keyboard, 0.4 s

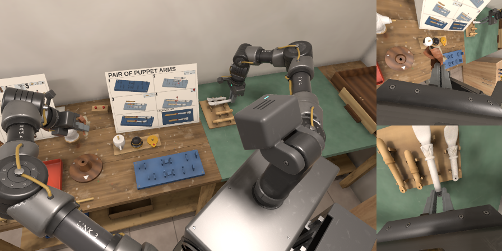R 280 981 926, 0 100 0, -26 0 97, 14. L -327 737 532, 47 81 34, 88 -44 -16, 2. Base. Camera 1047, 4 80 60, 100 -5 0

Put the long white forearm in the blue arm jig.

R> a12 r44 s56 e17 x14 L> x2
